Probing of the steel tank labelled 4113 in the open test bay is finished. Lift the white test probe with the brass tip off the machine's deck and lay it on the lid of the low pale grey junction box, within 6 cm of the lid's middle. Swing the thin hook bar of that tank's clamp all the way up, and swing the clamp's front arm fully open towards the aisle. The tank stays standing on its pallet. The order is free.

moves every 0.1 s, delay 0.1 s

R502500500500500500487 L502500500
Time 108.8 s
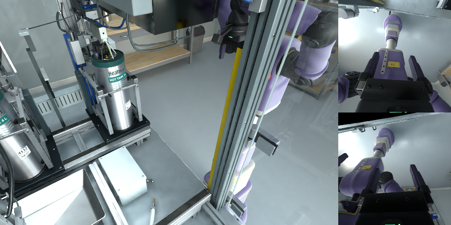C540 R520560469500600500443500582068e552541506 L552587421500600500443500582068e594547383

R502508498493502499500e493510512 L499495505499497502500
R501521496482506498500e487525530 L494487513496492505500
R499529496475509497500e488535539 L491479520494487507500
R499530497473509496500 L491474522493484508500
R499529494473509495500 L494470517493482510500
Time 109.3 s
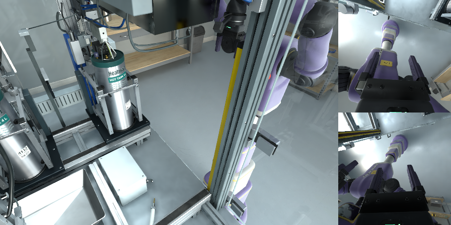C540 R520570467502596472452525584055e548551518 L549580427493600493431500573068e593543391

R499529489473509493500 L498467508492481511500
R499525484476508492500 L503470499493483510500
R498520482482507491500 L506476494495487508500
R498518482485505491500e467570482 L507478492495489507500
R497518480484506490500e470572472 L508478491495489506500
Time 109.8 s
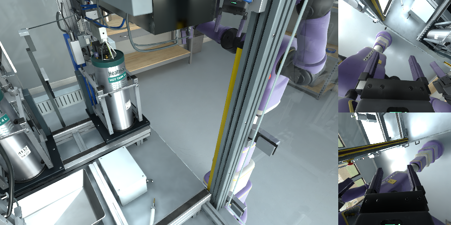C540 R518585461507574433470565570055e537583529 L548565430481595476413495549068e597537404

R493521475481509485500e486566474 L510478490495488506500e504498508
R494519477484509486500 L510482491496490505500
R499509489492505493500 L507491495498495503500
R502501498498501498500
hold
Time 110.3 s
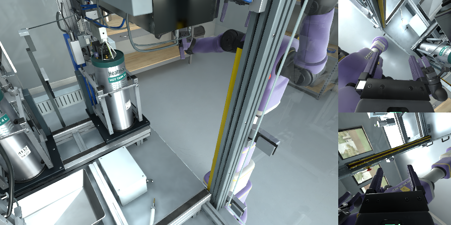C540 R514593451510553416493584553055e530612518 L551556426478592467407490535068e601535407

L502500500
hold
hold
R504499499 L504500499
hold
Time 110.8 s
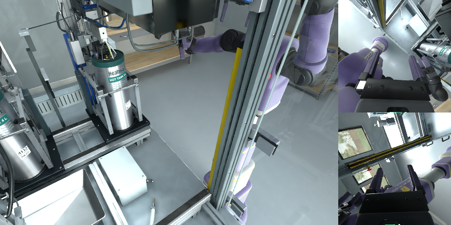C540 R514593451510554416493584553055e530612518 L551556426478592467407490535068e601535407

hold
hold
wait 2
R502500499 L502501499
R503503499e499506498 L502504499e494506499
R503507500e499510498 L503507499e491511497
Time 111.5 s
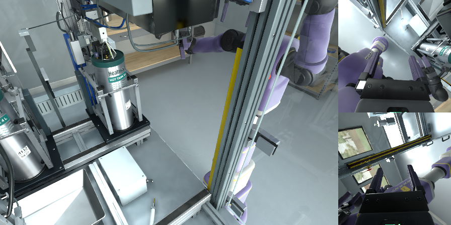C540 R515593451510554416493584553055e530612518 L551557426478592467407490535068e601535406

R502510500e499512499 L503510499e491515498
R502513500e499515499 L502513500e493517499
R502516500e499518498 L502516500e493519499
R502519500e499521498 L503519500e493521498
R502521499e500523498 L503522499e493523497
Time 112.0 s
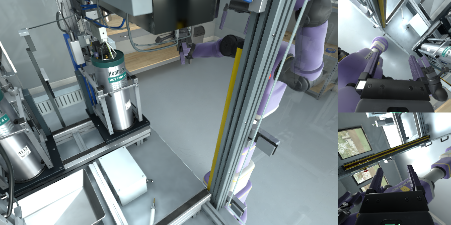C540 R515600451510554416493584553055e529620517 L551563426478592467407490535068e598543404

R502524499e501525498 L502525499e495523497
R503524500e501525498 L502524499e496522499
R503522500e500523499 L502522500e497521500
R502519500e499520499 L503520500e497521501
R502518500e498520499 L503519500e497521502
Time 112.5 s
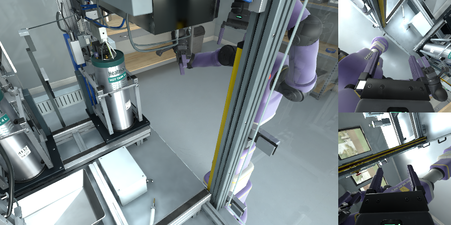C540 R515613451510554416493584553055e530633516 L551577425478592467407490535068e597555403

R502520499e499522499 L502521499e497521501
R502520499e499521499 L502520499e497521501
R502519500e499521499 L502519499e497521502
R502520500e499521499 L502520500e497521502
R502521500e500522499 L502522500e497521501
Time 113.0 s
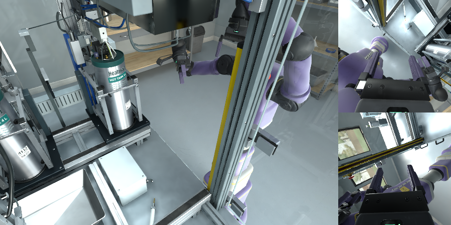C540 R515625451510554416493584553055e529645516 L551588425478592467407490535068e596567402

R502520500e499521499 L503520500e497521501
R502520500e499521499 L503520499e497521501
R502520499e499521499 L502520499e497521501
R502521499e499522498 L502521500e497521501
R502520500e499522499 L502521500e497521501
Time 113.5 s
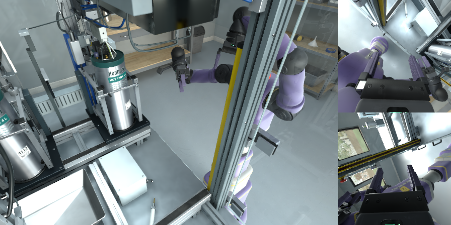C540 R515636451510554416493584553055e529657515 L551600425478592467407490535068e596579402

R502520500e499522499 L502521500e497521500
R502520500e499521499 L502520500e497520501
R502519500e499520499 L502519499e498520501
R502518499e498520499 L502519499e497520501
R502518499e498520499 L502519499e497520501
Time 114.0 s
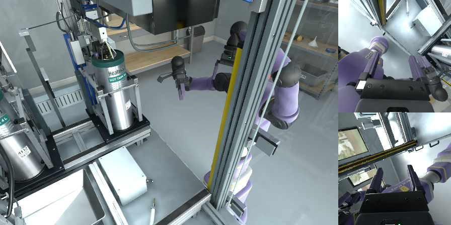C540 R515648451510554416493584553055e528669515 L551611425478592467407490535068e596590402

R502520500e499522498 L502520500e497521501
R502522500e499523498 L502522500e497521500
R502520500e499521499 L502520500e497521500
R502519500e498521499 L502519499e497520500
R502518500e498520498 L502519499e497520501
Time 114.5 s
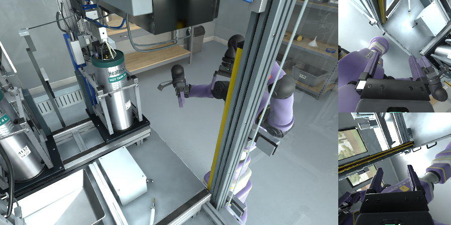C540 R515660451510554416493584553055e528681514 L551623425478592467407490535068e595601401

R502519499e498520499 L502519500e497520501
R502520500e498521499 L502520500500500499500e497520501
R501519500e498521498 L502520500e497520500
R501518500e498520498 L502519500e497520499
R502519500e498521498 L502519499e497520499
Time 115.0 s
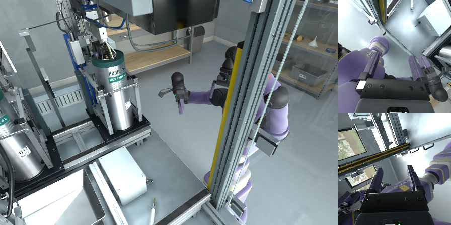C540 R515671451510554416493584553055e527693513 L551634425478592467407491535068e595612401

R502519499e498521498 L502519499e498520499
R502519499e498521498 L502519500e498520499
R502518500e498520499 L502518500e497520500
R502518500e498520498 L502519500e497520500
R502518500e498521498 L502519500e498520499
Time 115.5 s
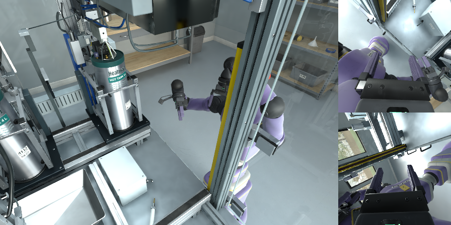C540 R515682451510554416493584553055e526705512 L551645425478592467407491535068e594623401

R502518500e498520498 L503518500e498520500
R502516500e496518498 L503516500e498520501
R502513500e495515499 L502513500e497519502
R502510500e497512499 L502510500e497514501
R502506500e498509498 L502507500500500501500e498508500
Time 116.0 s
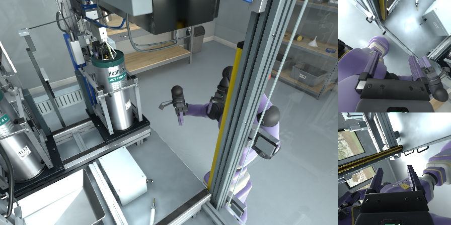C540 R515691451510554416493584553055e524715512 L551654425478592467407491535068e594634401

R502503500 L502504500e498504500
hold
hold
R496505482502507491500
R490510463504514481500
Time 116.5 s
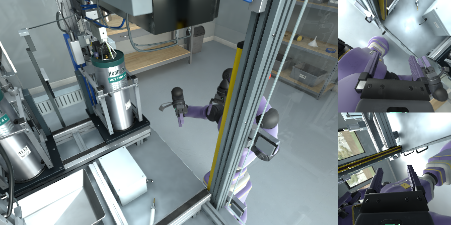C540 R515693451510554416493584553055e524717511 L552656426478592467407490535068e594636401

R486513453505518476500
R485515450505521473500e483484486 L502500499
R485517450504523474500e479497468
R485517449504523475500e480507459
R485518449503523476500
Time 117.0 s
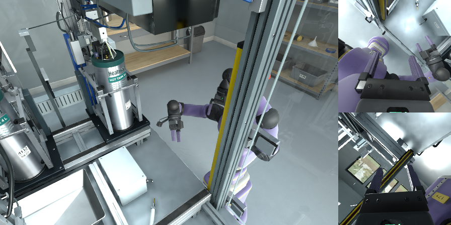C540 R507701426507558419547570554055e516710505 L552656426478592467407490535068e594636401

R486520449503524478500
R486521450503524480500
R485521450502524481500
R485523450501525483500
R484524451500525484500
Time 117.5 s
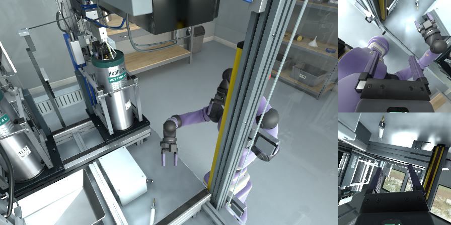C540 R497712398497562422589537526055e510714480 L552656426478592467407490535068e594636401

R482524453499525486500
R480525455499526487500
R479525457498526488500
R478526459497526490500
R480523465496524493500
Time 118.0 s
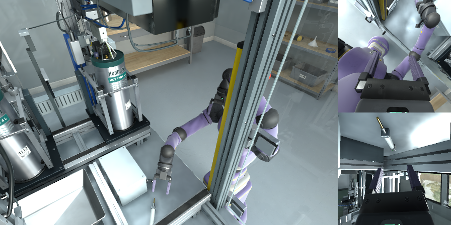C540 R486727372479565427598510481055e515716455 L552656426478592467407490535068e594636402

R484519473496520495500
R492511485498511498500
R499503496499504500500
hold
hold
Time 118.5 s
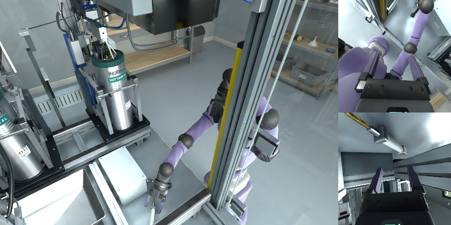C540 R479735359465564432589500455055e521712441 L552656425478592467407490535068e594636402

hold
hold
R502499503
hold
hold
hold
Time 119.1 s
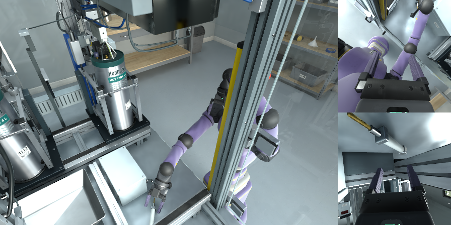C540 R478735360464564432589500454055e521713442 L552656425478592467407490535068e594636402

R502512500
R501525500
R501526500
R502521500
R502518501
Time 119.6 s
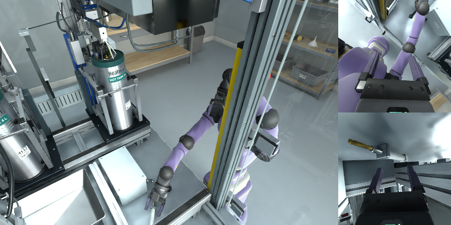C540 R478744359465564432589500454055e523714441 L552656425478592467407490535068e594636402

R502514501500501500500
R502507501
hold
hold
hold
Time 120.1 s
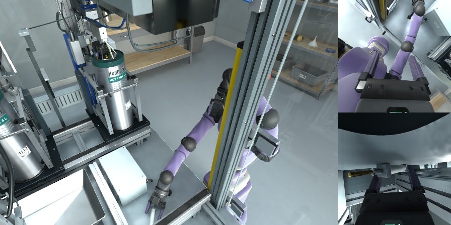C540 R478750358464564432588500453055e525715438 L552656425478592467407490535068e594636402

hold
hold
R503498503
R503497503
hold
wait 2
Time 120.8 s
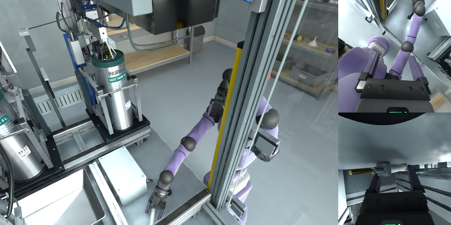C540 R478750359464564432588500453055e525715439 L552656425478592467407490535068e594636402

R503499502500500500460
R503499502500500500460
R502499502500500500460
R502499502500500500460
R503498502500500500469
hold
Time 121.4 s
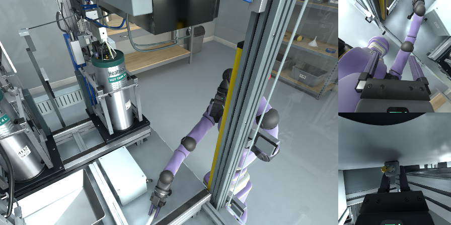C540 R478750359464564432588500453018e525715439 L552656425478592467407490535068e594636402

R502489503
R501473504
R497458508
R492449516
R487445521500501500500
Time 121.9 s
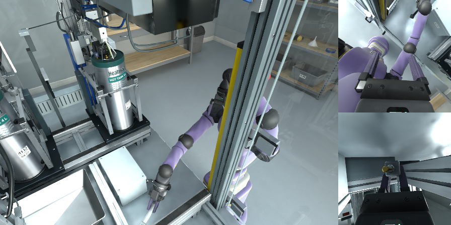C540 R476737361464564432588500453018e522713442 L552656425478592467407490535068e594636402

R484445523e488478507
R481448527
R477454533500501500500
R472464540
R468476545500501501500
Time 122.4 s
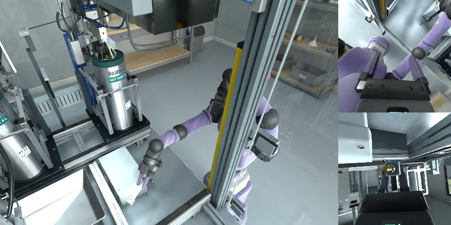C540 R465710377463565433588500452018e513702449 L552656425478592467407490535068e594636401

R466486547500502501500
R465493548499502500500
R468500545500502500500
R473505538
R481512528500501501500
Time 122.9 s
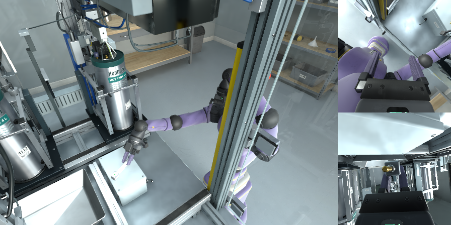C540 R445706402462565434586500449018e508696461 L552656426478592467407490535068e594636401

R490518517
R497520508
R501518503
R503511501
R504504500
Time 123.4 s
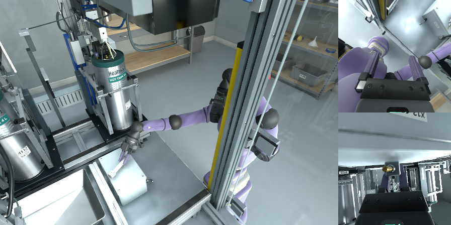C540 R440716408461564434586500449018e507699465 L552656426478592467407490535068e594636401

hold
hold
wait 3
R505499500
R505499499
hold
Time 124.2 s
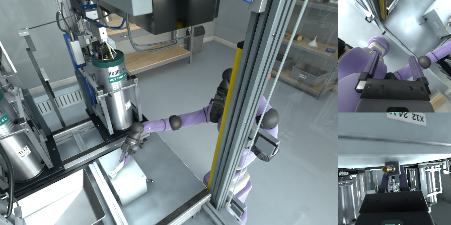C540 R440716408461564434586500449018e508700465 L552656426478592467407490535068e594636401

hold
R503499500500500500516
hold
hold
hold
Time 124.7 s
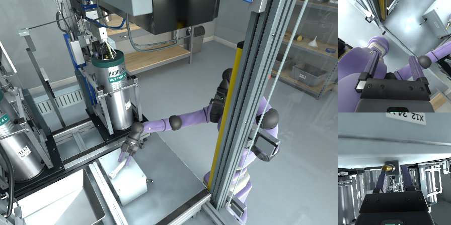C540 R440716408461564434586500449034e508700465 L552656426478592467407490535068e594636401

R504498502
R509490510
R514481518499500501500
R514474519493502502500e499513521
R511469515485503504500
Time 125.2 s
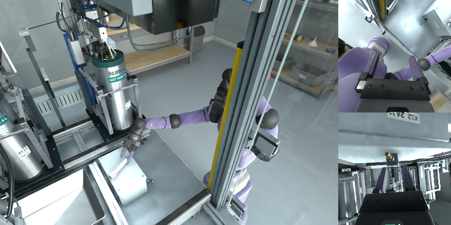C540 R444711413460562433586500448034e507702471 L552656426478592467407490535068e594636401

R506471506479504506500
R502476498475505506500
R500479495473505506500
R499479496472505507500
R499479498472506507500
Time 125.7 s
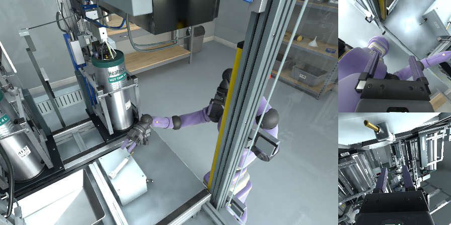C540 R445697414448524418582485444034e510713479 L552656425478592467407490535068e594636401

R500479499472505506500
R500479501472505505500
R501480503471505505500
R502480505471504505500
R501480507471504503500
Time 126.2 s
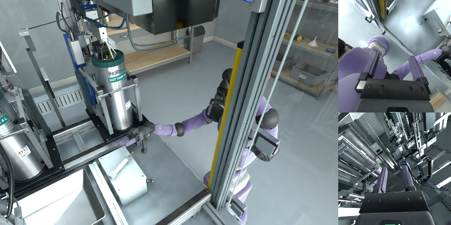C540 R444686415441475423579465450034e515724475 L552656426478592467407490535068e594636401

R501479509470505501500
R502478511470505500500
R503477513470505498500
R503477515470505495500
R503476519471505492500
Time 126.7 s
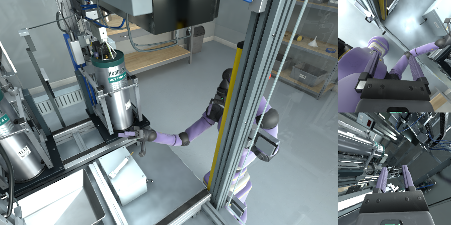C540 R444675420435440454576441471034e521729461 L552656425478592467407490535068e594636401

R503474522472506490500
R503472525472507488500
R503471526473508487500
R502473525475509486500
R501475523477510486500
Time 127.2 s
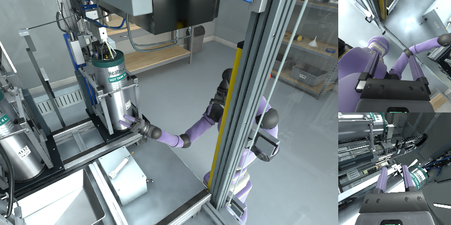C540 R443661433419442496558419499034e521726454 L552656426478592467407490535068e594636402

R500476523477511487500
R499477524477513489500
R492477524479512491500
R485478524483510492500
R480482521490507495500
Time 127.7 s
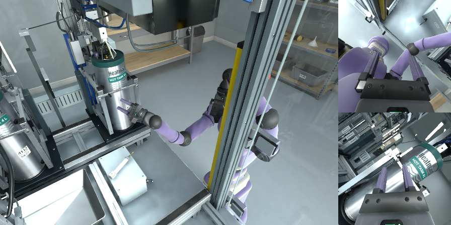C540 R439649446412466533543413525034e519707442 L552656425478592467407490535068e594636402

R478487516
R480491511499500500500
R484493508
R492495504
R500497501
